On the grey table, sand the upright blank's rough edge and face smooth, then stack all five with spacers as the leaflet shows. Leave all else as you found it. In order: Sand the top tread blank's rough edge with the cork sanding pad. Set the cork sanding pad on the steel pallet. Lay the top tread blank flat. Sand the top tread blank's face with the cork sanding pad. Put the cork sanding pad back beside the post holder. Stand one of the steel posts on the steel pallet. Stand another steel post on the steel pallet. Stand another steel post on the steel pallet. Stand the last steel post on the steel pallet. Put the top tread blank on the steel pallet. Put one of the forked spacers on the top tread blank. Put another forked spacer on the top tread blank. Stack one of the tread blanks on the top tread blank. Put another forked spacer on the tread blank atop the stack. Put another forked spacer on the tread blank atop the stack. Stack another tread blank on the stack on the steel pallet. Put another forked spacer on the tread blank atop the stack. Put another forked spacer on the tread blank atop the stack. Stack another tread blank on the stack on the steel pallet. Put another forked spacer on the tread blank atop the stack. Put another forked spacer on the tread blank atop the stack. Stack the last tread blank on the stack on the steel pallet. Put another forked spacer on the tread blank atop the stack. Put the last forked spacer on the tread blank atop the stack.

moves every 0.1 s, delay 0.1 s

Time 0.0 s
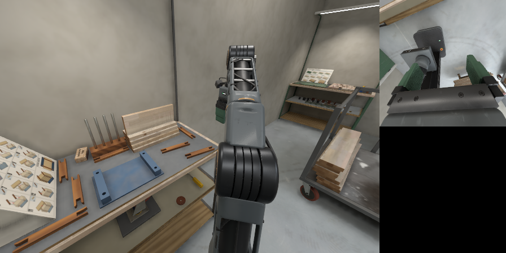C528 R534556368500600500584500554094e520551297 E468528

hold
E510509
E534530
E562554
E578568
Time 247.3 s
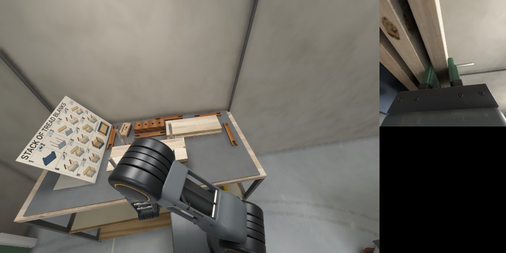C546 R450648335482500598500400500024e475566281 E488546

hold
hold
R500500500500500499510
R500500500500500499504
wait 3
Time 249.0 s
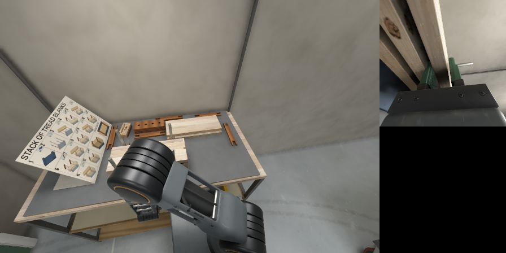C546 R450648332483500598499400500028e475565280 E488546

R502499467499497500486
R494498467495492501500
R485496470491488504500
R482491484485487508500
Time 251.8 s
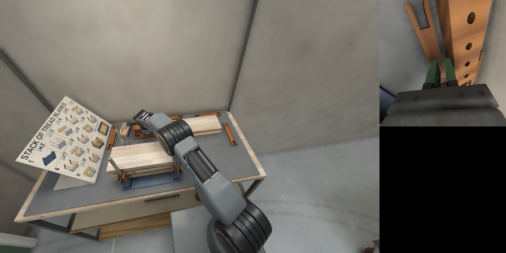C546 R432671404493591541484459590014e484592323 E488546

R499504499
hold
hold
hold
hold
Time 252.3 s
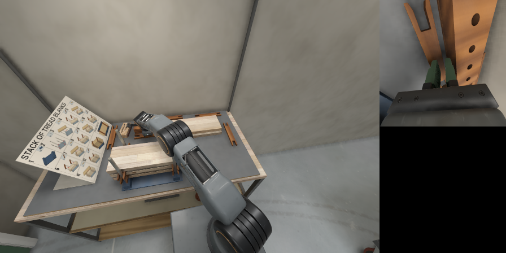C546 R431673404492591541483458589014e484593323 E488546

R500501500
R500502500
R500503500
R500503500
R500503500
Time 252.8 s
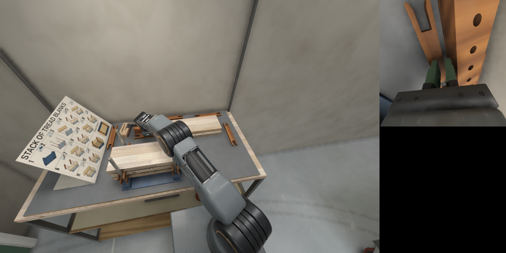C546 R431674404492591541483458589014e484594324 E488546

R500503500
R500503500
R501503499
R501504496498500499500
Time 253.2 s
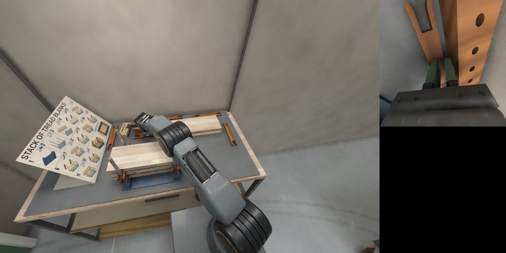C546 R431675404492591541483458589014e484594324 E488546

R502505491495501499500
R504505483491501498500
R505505477489501498500
R504505479490500498500
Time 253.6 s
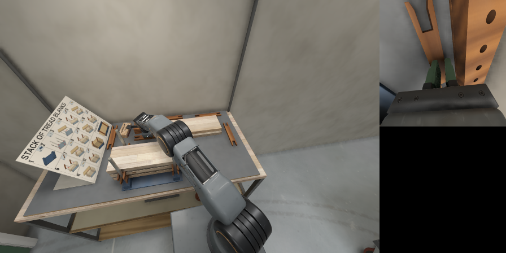C546 R432675399494594533483466593013e484593323 E488546

R503504485492500499500
R502504492
hold
hold
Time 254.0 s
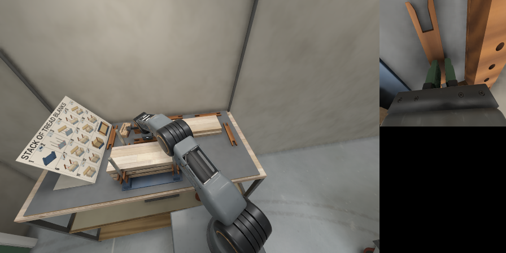C546 R433676394495597526483474595013e484591323 E488546

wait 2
R500495499
R500489499499500499530
R501480498496500499500
R503477496492501499500
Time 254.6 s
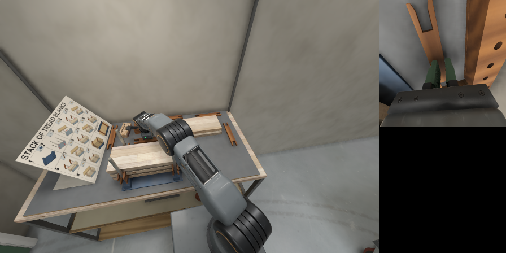C546 R433673394496597525483475595014e484590322 E488546

R505482495489501498500
R505493494488500498500
R504505496492500498500
R502511499
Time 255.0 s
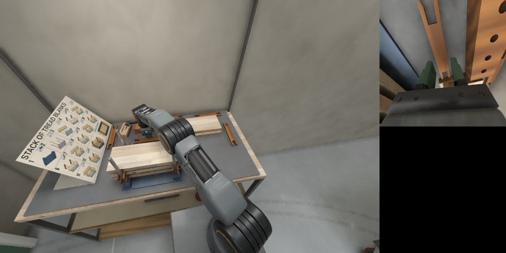C546 R435667392498599511483489598039e485590323 E488546

R500509500499500500500
hold
hold
hold
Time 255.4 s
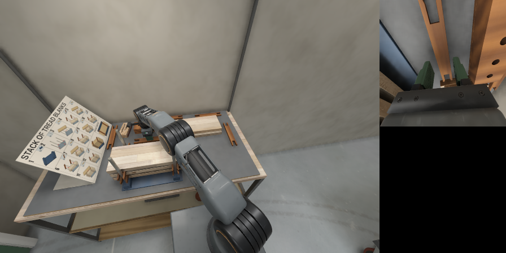C546 R435670391499600508483492598043e485593324 E488546

hold
R500504501
R501509501
R501516501501501500500
R501519501
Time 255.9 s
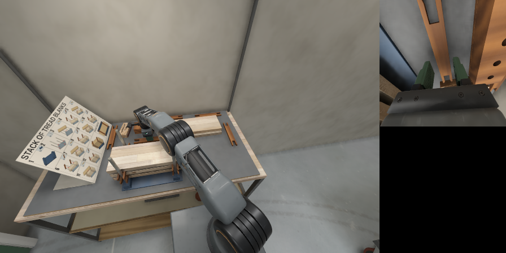C546 R435672392499600508483492598043e485594325 E488546

R500517501
R500512501
R500506501
hold
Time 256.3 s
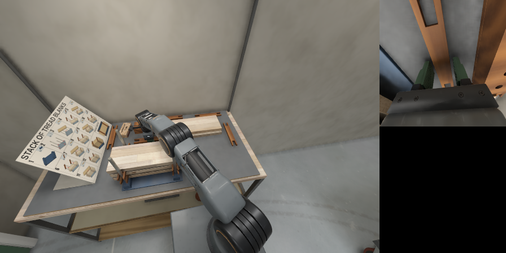C546 R435678392499600509484491598043e484598326 E488546

R500500500
R500500500500500500460
R500500500500500500460
R500500500500500500460
hold
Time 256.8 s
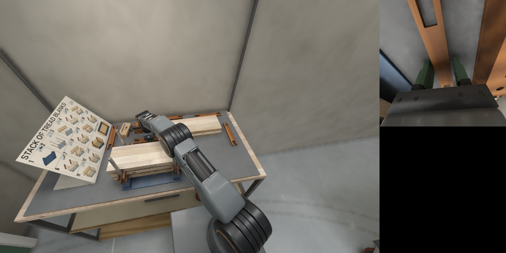C546 R435679392499600509484491598043e484599326 E488546

R500500500500500500463
hold
hold
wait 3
R500492499
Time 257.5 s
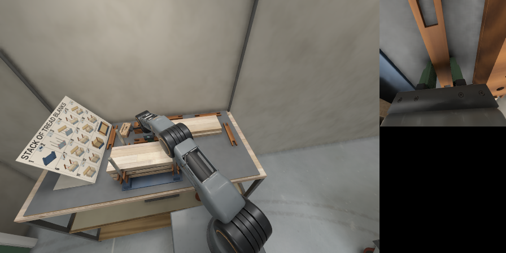C546 R435679392499600509484491598031e484598326 E488546

R500482498
R500466495500503500500
R500455490500508500500
R499448484500516500500
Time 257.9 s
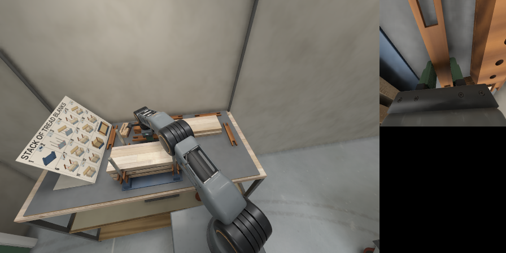C546 R435669391499600509487491599031e485593324 E488546

R499448478499522500500
R498449476499527500500
R497450475500530499500
R496450474500531499500
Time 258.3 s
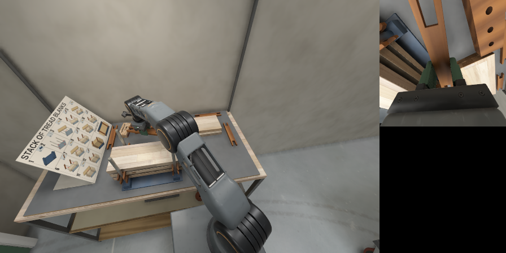C546 R435647381502600509521491597031e487578317 E488546

R494450474499531500500
R492451473499531500500
R489452471500530500500
R485458466500529500500
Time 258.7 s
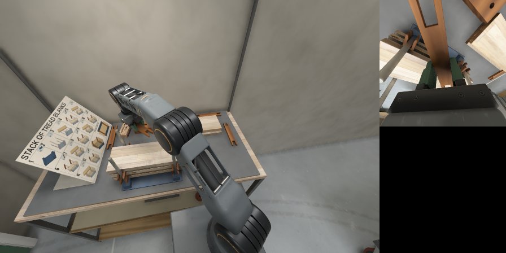C546 R432626370505600507561491579031e489568309 E488546

R482463460499530500500
R480473455499530499500
R479481451500529499500
R480491452500527500500
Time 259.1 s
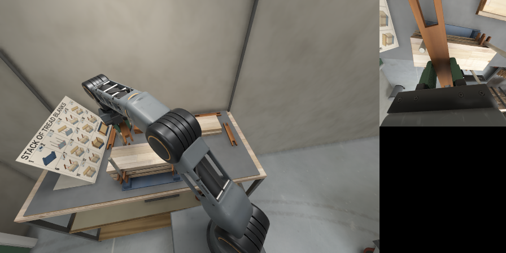C546 R424612353508600504589491545031e488563301 E488546

R484498457500523500500
R490506472499515500500
R495510487499507501500
R499508497
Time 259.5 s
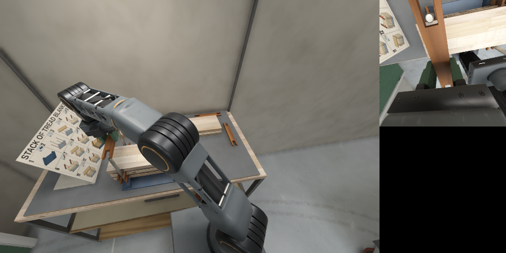C546 R418612337509600501598491519031e486560293 E488546

R500503500500501500500
hold
hold
hold
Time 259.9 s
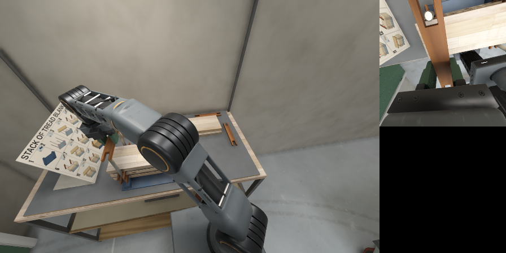C546 R418614337509600501598491517031e486560293 E488546

R500504500
R499508500501500501500
R498511500
R498513500
R499517500
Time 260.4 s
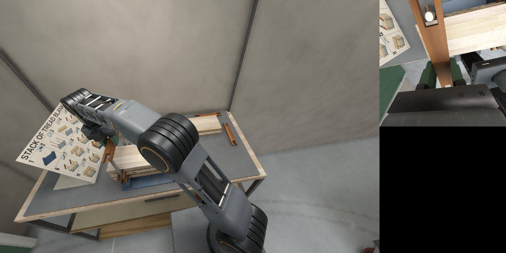C546 R418617337508600502598492517031e486560293 E488546

R500521500
R501531500
R501540500
R501542500
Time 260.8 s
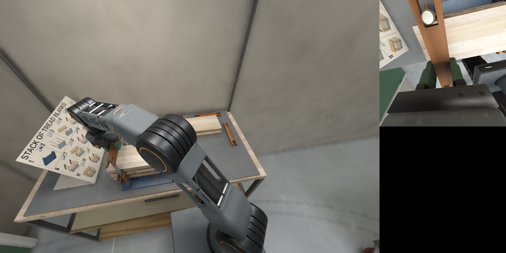C546 R417626337508600502598492517031e485561294 E488546

R501538500
R501527500
R501516500
R500506500
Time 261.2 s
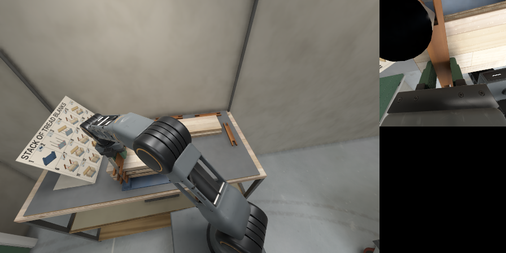C546 R418642337508600502598492517031e482565295 E488546

hold
R500500500
hold
hold
hold
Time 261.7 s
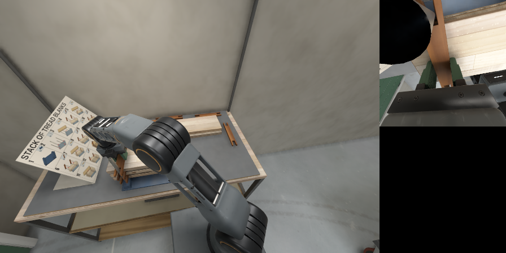C546 R418644337508600502598492517031e482565295 E488546

R500500500500500500511
hold
hold
hold
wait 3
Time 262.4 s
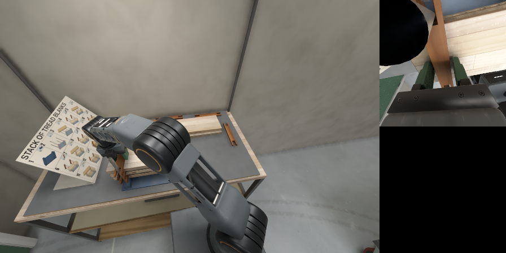C546 R418644337508600502598492517042e482565296 E488546

hold
R500490500
R502480500500500500510
R510475501
R520477503
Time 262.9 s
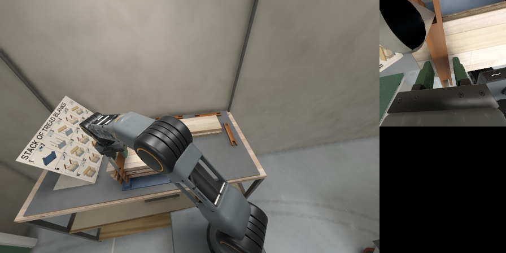C546 R418639337508600502598492517044e483564295 E488546

R535481506
R547485509
R553489511
R554492512500501501500
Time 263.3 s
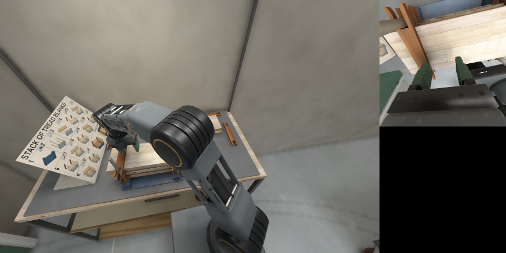C546 R434631340507600502598492517052e493555293 E488546

R553496514
R554498515
R554501516499500500500
R553503517
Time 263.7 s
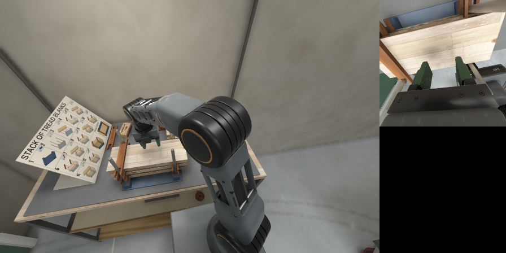C546 R457630346506600502598494517052e507548290 E488546

R552505519500501500500
R551507520500501501500
R551509521
R550511522
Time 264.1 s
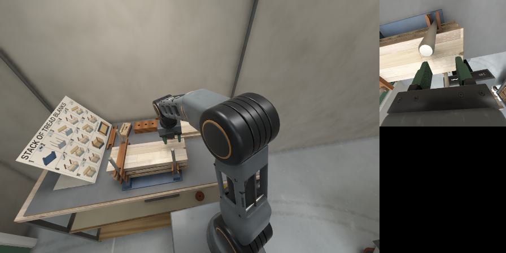C546 R479632354504600501599496516052e516545289 E488546

R549513523500501500500
R549515523
R548516525500501501500
R547517525
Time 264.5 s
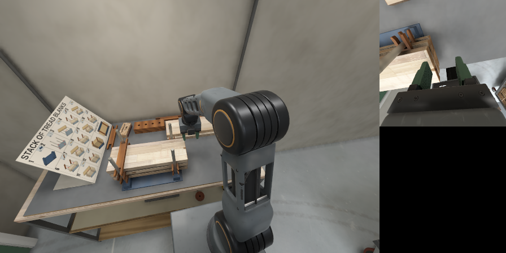C546 R500638363504600500599496515052e521545293 E488546

R546519526
R546520527500501500500
R545520527500501501500
R545520528
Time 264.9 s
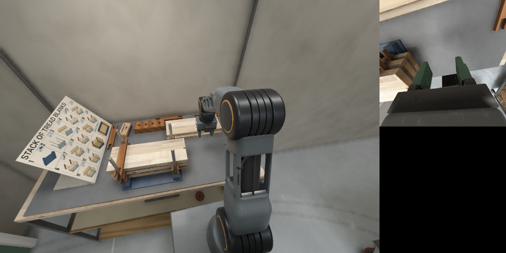C546 R519646374502600500599498514052e526549303 E488546

R544520528
R544521528500500500500
R544521529
R544521529501501500500
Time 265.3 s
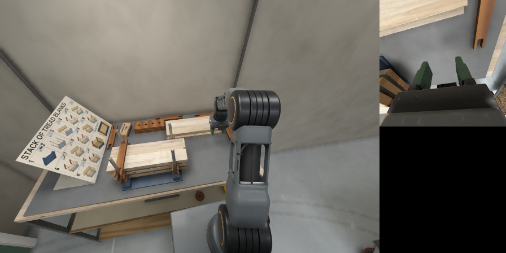C546 R538654386501600500599499513052e533556314 E488546

R544521529501501500500
R543521528
R539520526500500500500
R534518522
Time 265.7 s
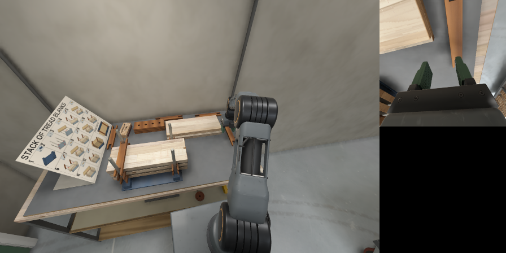C546 R556663397500600500599500513052e541568325 E488546

R522517514
R509516507
R501510503
hold
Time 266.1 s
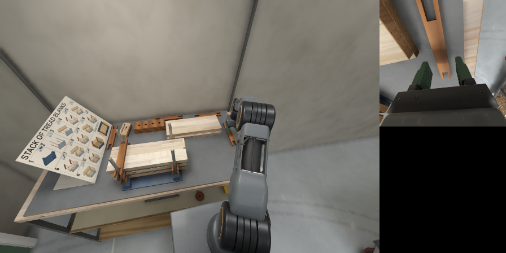C546 R564669402500600500599500513052e547577331 E488546

hold
R500500500
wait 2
R499505500
R498511500500500501500
R497517501
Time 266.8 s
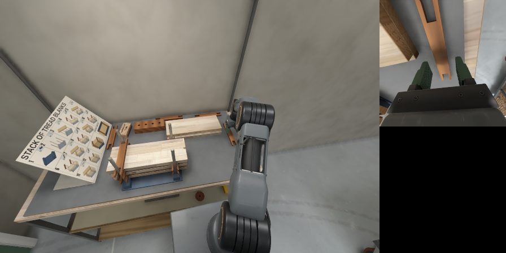C546 R564670403501600500599499513052e547578332 E488546

R498520501
R499518500
R500514500
R500507500
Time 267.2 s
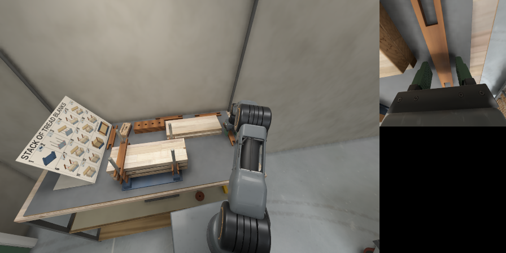C546 R563678403500600500599500513052e547582334 E488546

hold
hold
R500500500500500500460
R500500500500500500460
R500500500500500500460
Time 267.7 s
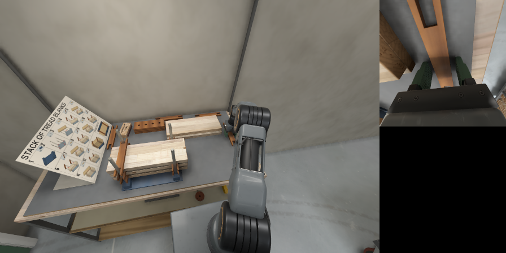C546 R563680403500600500599500513052e547583334 E488546

hold
R500500500500500500460
R500500500500500500460
hold
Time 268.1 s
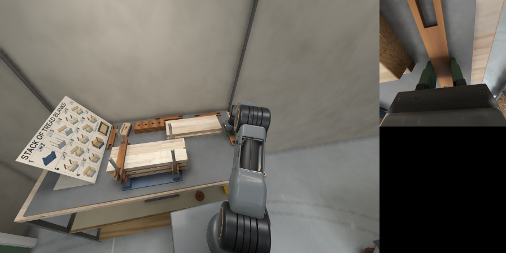C546 R563680403500600500599500513031e547583334 E488546

hold
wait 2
R500492500
R499484500
R495473497
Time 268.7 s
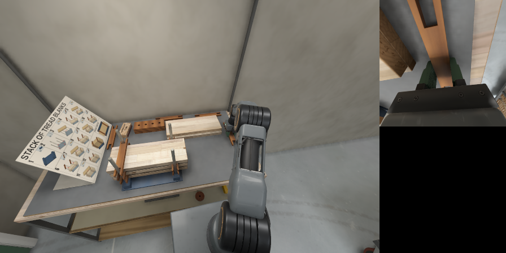C546 R563678403500600500599500513031e547583334 E488546

R489466493
R479462486
R469464481
R464467478
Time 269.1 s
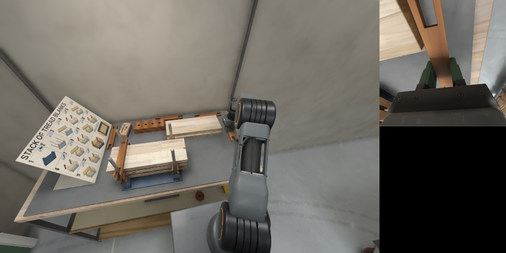C546 R557664398500600501599500513031e544572328 E488546

R462469476
R462469475499499500500
R461469476
R461470476500499501500
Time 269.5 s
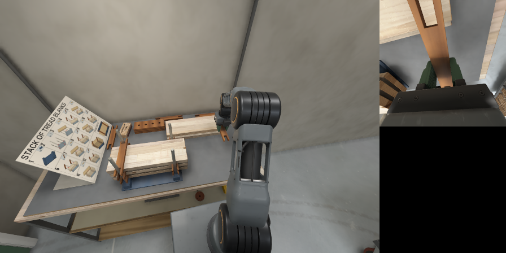C546 R541650388500600500599500513031e536559317 E488546

R461471476500499501500
R461471475
R460472476499499500500
R460473476
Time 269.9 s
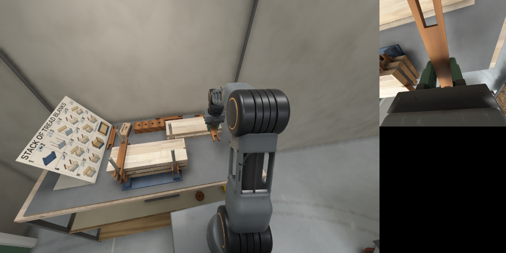C546 R524638378500600501599500514031e530550305 E488546

R459474476
R458475475500499500500
R457476475
R457476475499499501500
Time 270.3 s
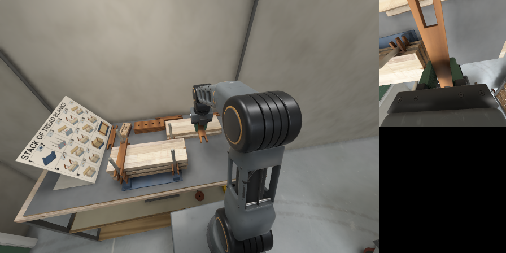C546 R507627367500600501599500516031e525545293 E488546

R457477475499499501500
R457479474
R456480474
R459483476
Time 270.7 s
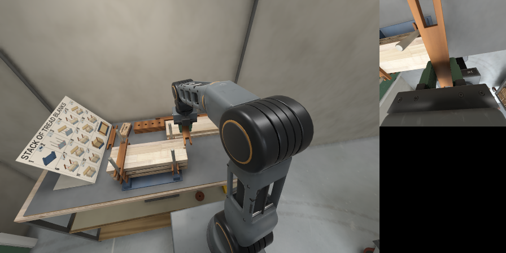C546 R489618356500600500599500517031e523542284 E488546

R463487479499499500500
R475496486
R488505493
R496507498500500501500
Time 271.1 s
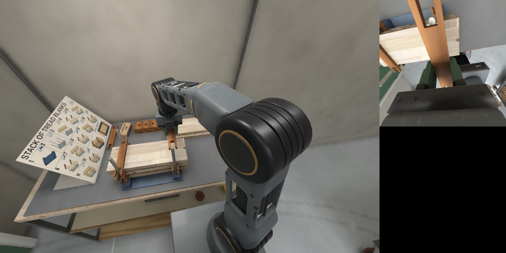C546 R476614349500600500598500517031e521542281 E488546

hold
hold
hold
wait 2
R501503499
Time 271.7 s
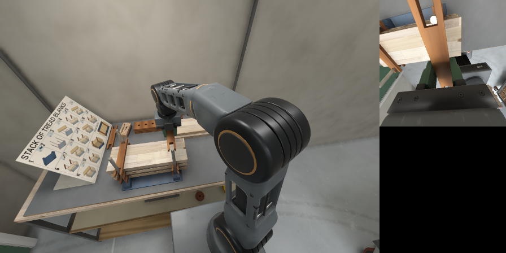C546 R476615349499600500598501517031e521542281 E488546

R501507498
R501511498
R501514498
R501518499
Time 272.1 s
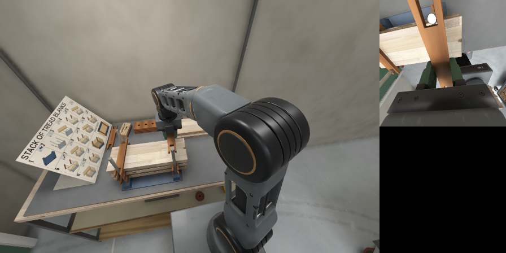C546 R476619348499600500598501517031e521542281 E488546

R501522500
R500532500
R500540500
R500541500
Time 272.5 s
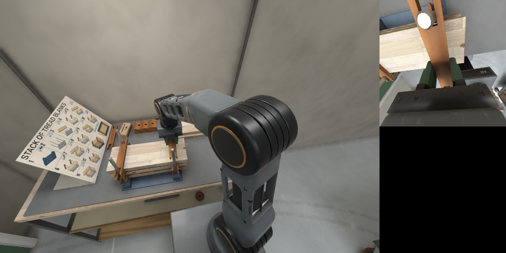C546 R476631348499600500598501517031e519543284 E488546

R501536500
R501525500
R500515500
R500506500
